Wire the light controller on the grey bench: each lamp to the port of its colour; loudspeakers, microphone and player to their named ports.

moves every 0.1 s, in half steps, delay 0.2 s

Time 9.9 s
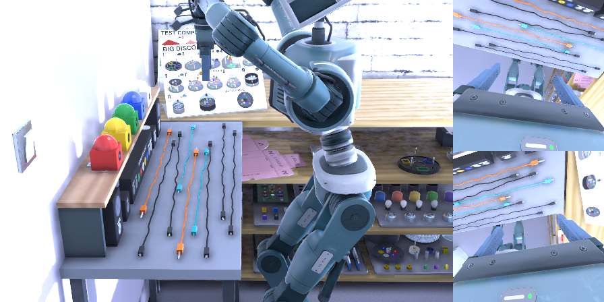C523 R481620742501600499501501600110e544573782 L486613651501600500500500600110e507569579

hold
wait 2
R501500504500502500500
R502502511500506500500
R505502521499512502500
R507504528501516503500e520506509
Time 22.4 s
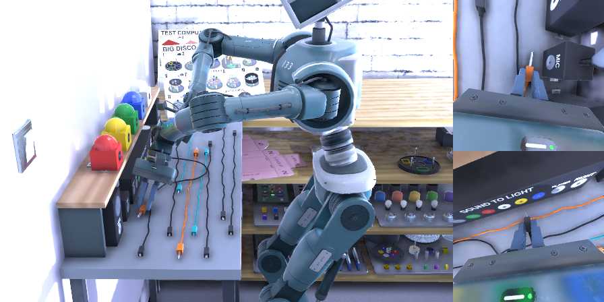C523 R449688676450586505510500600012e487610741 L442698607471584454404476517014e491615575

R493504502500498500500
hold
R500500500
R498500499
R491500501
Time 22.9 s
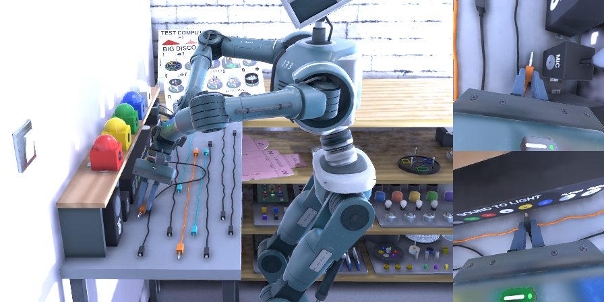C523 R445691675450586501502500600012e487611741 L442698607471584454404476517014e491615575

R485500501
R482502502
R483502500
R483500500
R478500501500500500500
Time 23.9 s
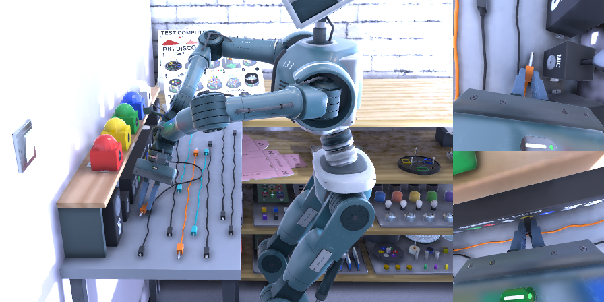C523 R439691676451587501502500600012e487611740 L443698607471584454404476517014e491615575

hold
R487504502
R494504500499500504510
R496504501499500504509
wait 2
R502498501
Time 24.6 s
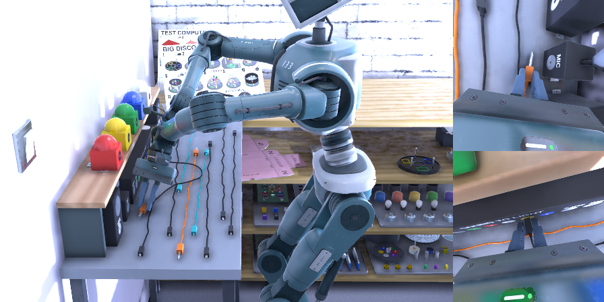C523 R439691676450587501502500600021e487611740 L442698607472584454404477516014e491615575

R511482500
R520464503500502500500 L498504499
R526448516500508500500 L504488501500504500500
R530442534501518498500 L509466510500508500500e504472495
R532436554500526500500 L511440527498514499500
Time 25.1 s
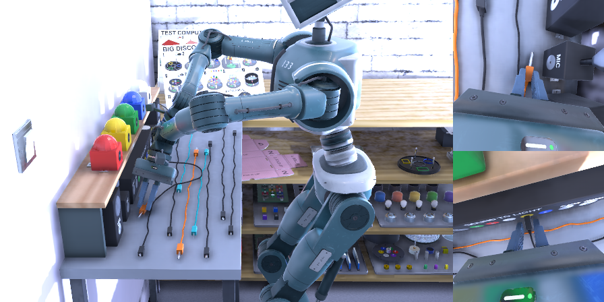C523 R441687676450586501503501600021e487609741 L442698607472584454404477517014e491615575

R532436569500532500500 L513426545497522497500
R533438578500538500500 L512424562495528496500
R534440582500540500500e534460546 L510424572495532496500
R535448585500540500500 L509426580493536495500e495454538
R538458590501540498500 L510430584493536495500e494454545
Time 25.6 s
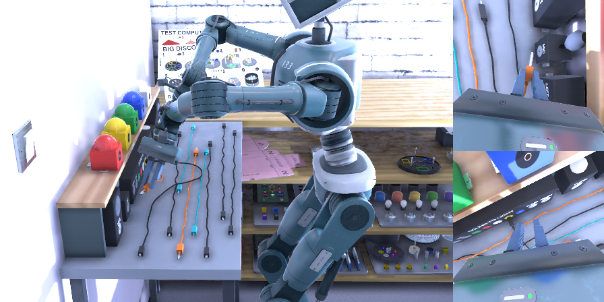C523 R450670691452586513527500596021e494599753 L445682616466584458408479533014e491606576

R539468593501538498500 L510440589495536496500e493466549
R540478595500538500500 L511450593495536496500e494472553
R541488598500540500500 L511462600495536496500e492480563
R544494601500540500500 L513474607495538496500e492486569
R544500601501540498500 L512490608495538496500e491498573
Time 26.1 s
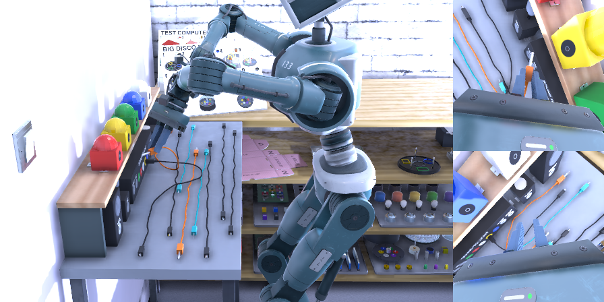C523 R460660716460587530560500580021e505593768 L448665640456583467424484563014e489595588

R545502599501538498500 L514502609495536496500e492506576
R546504602502538501500 L514516609495536496500e495514579
R547504600502538501500 L513528605495538496500e498520576
R544504597500538500500 L513542600495538496500e499528572
R540504589500536500500 L510552595495536496500
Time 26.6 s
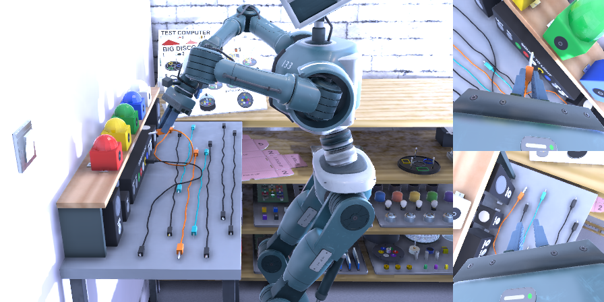C523 R472659743473587542585500553021e522597784 L451663669450584479449491586014e487595609

R534506572501528498500 L510562589495536496500
R524504551501520498500 L511568583495536496500
R516504538502516501500 L509564569497532497500
R514506531502514501500 L507554558499526497500e510532544
R511514521500510500500 L499546544499520497500e509526533
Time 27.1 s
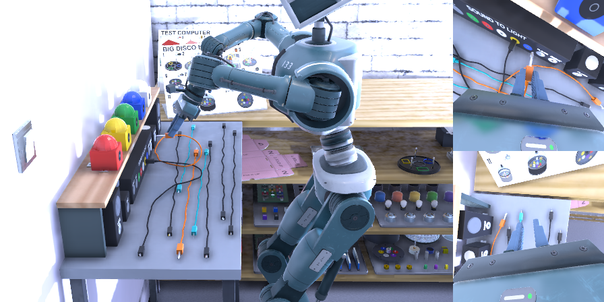C523 R481660764487587548596500527021e538605794 L454677695448585492481498598014e487606628

R508518513500508500500 L492540535499516497500
R502514507 L480532520499512497500
L471524509498510499500e501530504
L480512501e498522499
hold
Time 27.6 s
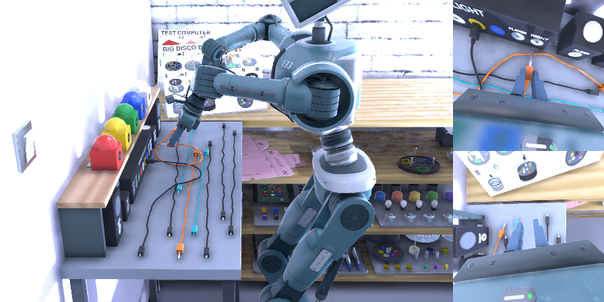C523 R484664770491587549598500518021e541607795 L453689706449586500500500600014e490614636

L498498499
hold
hold
L492502499
L485502501
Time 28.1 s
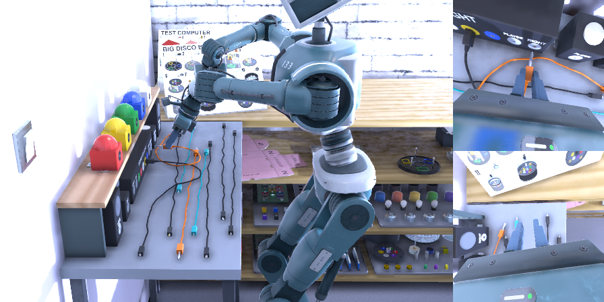C523 R484664770491586549598500518021e541608795 L450691707449586501502500600014e489617636

L482502502
L484500503500502500500
L485500501
L481500500
L477500498
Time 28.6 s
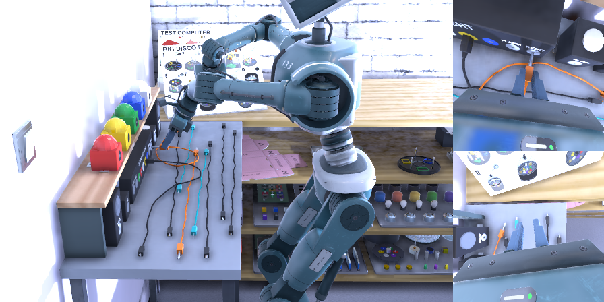C523 R484664770491586549598500518021e541608795 L447691707449586501502500600014e490618637

L477500498
L473500499500498500500
R500500500 L471502498
L467502499
L465502498
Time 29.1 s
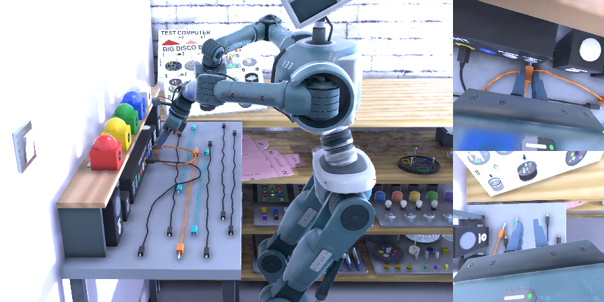C523 R484664770491586549598500518021e541608795 L442691707450587502503500600014e490620638

hold
hold
hold
L488502498
L495502496501500503510
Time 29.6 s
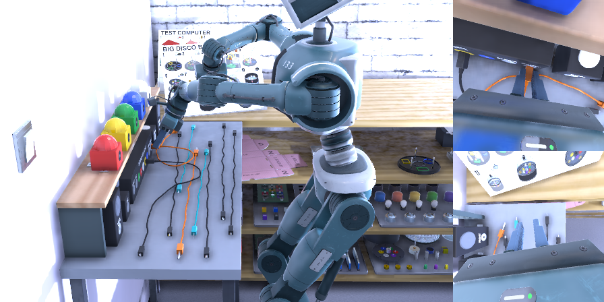C523 R484663769491586549598500518021e541608795 L439691707451587501503500600014e491621639

L497502497501500503509
hold
hold
L504496501
L510482502
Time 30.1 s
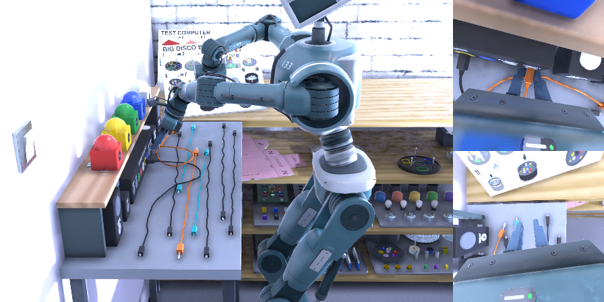C523 R484664770491586549598500518021e541608795 L439691707450586502503500600023e490621638

L520466499500498500500e495470492
L524462485500492500500e493462489
L523464472500484500500
L519476460500476500500
L514484454500470500500
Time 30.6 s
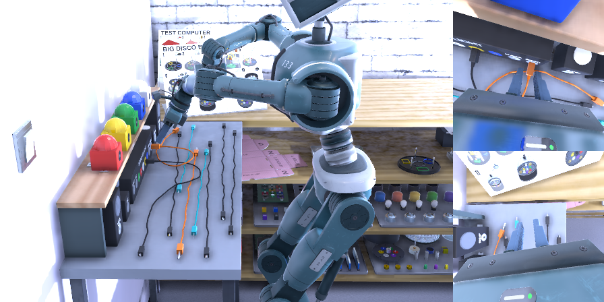C523 R484663770491586549598500518021e541607795 L443685706449586501500499600023e489615636

L513488445498466499500
L515488442498462499500
L517488440500462500500
L518488438500462500500e494482475
L516490438500462500500
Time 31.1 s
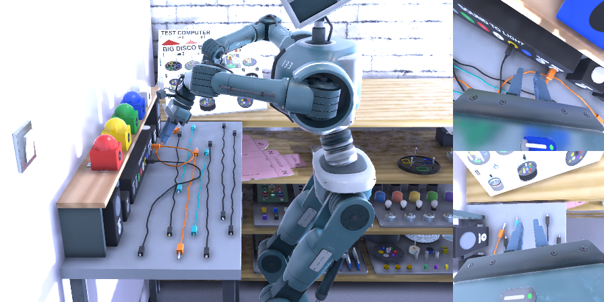C523 R484664770491586549598500518021e541608795 L447680693452586486472500596023e487611629

L515492440500462500497
L517492440500462500500
L519496441499462497500
L517498440499460497500
L517500440500462500500e496494471
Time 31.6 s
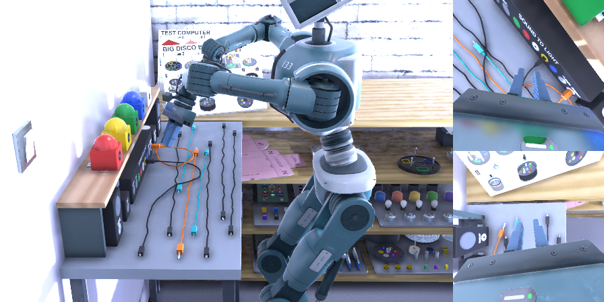C523 R484664770491586549598500518021e541608795 L453678674461586469437499578020e486608621

L517502440500462500500
L520502439500462500500
L519506441500462500500
L519506441500462500500
L519506441499462497500
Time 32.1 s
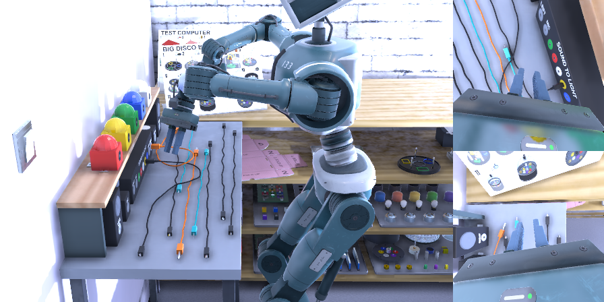C523 R484664770491586549598500518021e541608795 L458678658475587457413500550020e485607612

L519506443499462497500
L517508453500468500500e501500467
L514508462500474500500
L510518472500478500500
L507530479500478500500
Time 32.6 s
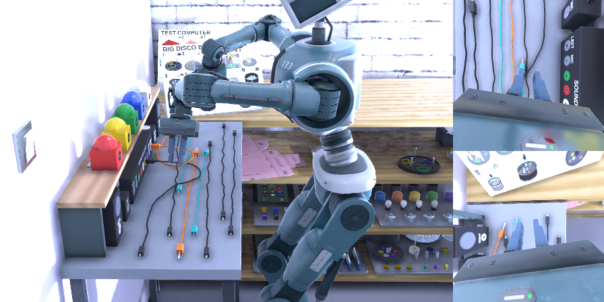C523 R484664770491586549598500518021e541608795 L462680644490587451402500521020e484609601

L503540491500482500500
L501540496500488500500
L502526501500494500500
hold
hold
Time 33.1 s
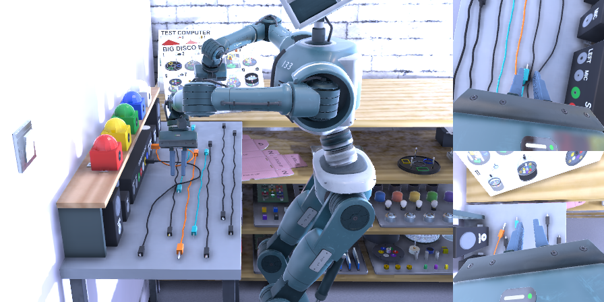C523 R484664770491586549598500518021e541608795 L464688640499587450400500503020e484614599

hold
L500518500
L501536498
L503542499
L502536501
L500526500
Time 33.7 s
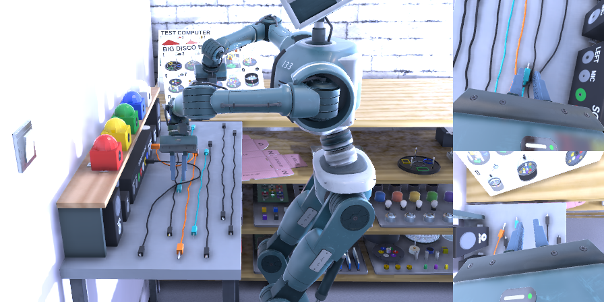C523 R484664770491586549598500518021e541608795 L464691640499587450400500503020e484617599

L500520500
hold
L500508500501500498481
hold
hold
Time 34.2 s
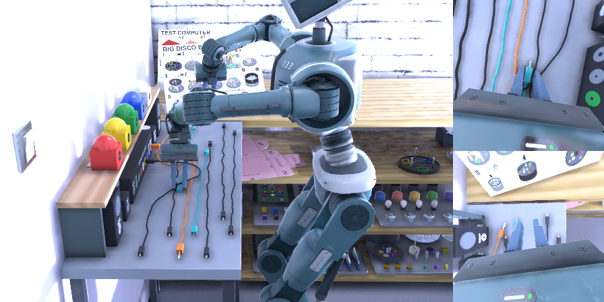C523 R484663770491586549598500518021e541608795 L465698640498587450400500502020e484620600

hold
hold
hold
L504488501501506498500e498482499
Re500498500 L504466506501512498500
L499438508501518498500
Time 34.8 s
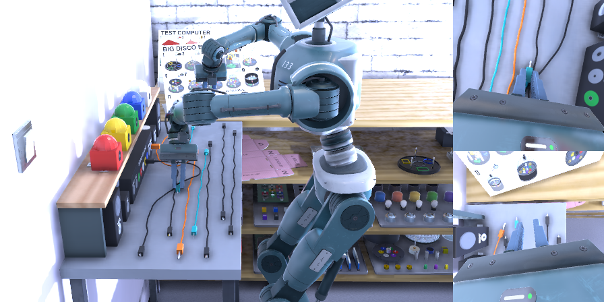C523 R484664770491586549598500518021e541608795 L464698640498587450400499502012e484620601

L497422514500522500500
L494430521500526500500
L493446531498528499500
L491462542498532499500
L489470549500536500500
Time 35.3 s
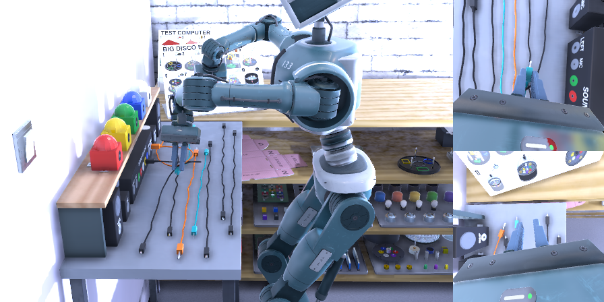C523 R484664770491586549598500518021e541608795 L464685642491587451402500518012e484610600

L485474552502536501500
L487476553500536500500
L487480553499536502500
L487484553501536503500
L488490551500536500500
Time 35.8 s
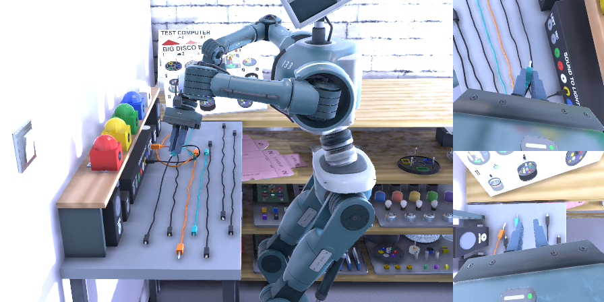C523 R484664770491586549598500518021e541608795 L461674656475587457414501551012e485605608

L488496551500536500500e504492529
L488504551500536500500e504496525
L489510549500538500500e503502522
L491518550502538501500
L490524552502536501500
